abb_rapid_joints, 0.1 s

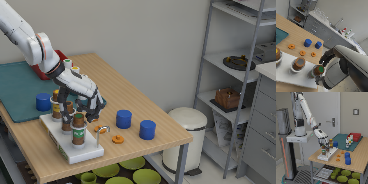R joints 48 6 129 46 16 -68, 452 -343 150, 0 -1 -100, 87 -49 0, 51, tips 21 30 176, 34 102 178, 9 103 177, -14 57 94, -30 56 84. Torso joints 556. Base. Camera -385 -1318 915, 67 58 -46, 68 -73 8
MoveAbsJ [47.9,6.2,128.7,46.1,16.3,-68.4], vmax, fine, tool0;
g_MoveTo 50.7;
Set_thumb [21.0,30.4,176.4];
Set_index [33.8,102.2,178.0];
Set_middle [8.5,102.7,177.5];
Set_ring [-13.7,56.7,93.6];
Set_little [-30.4,55.8,84.5];
Set_torso [555.6];
Set_base [0.0,0.0,0.0];

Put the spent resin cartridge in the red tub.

MoveAbsJ [48.0,6.4,128.5,46.1,16.8,-69.2], vmax, fine, tool0;
g_MoveTo 39.4;
Set_thumb [21.0,38.4,176.4];
Set_index [33.8,93.7,178.0];
Set_middle [8.5,95.2,177.5];
Set_ring [-13.8,56.7,93.4];
Set_little [-30.3,56.0,84.3];
Set_base [0.1,0.0,0.0];
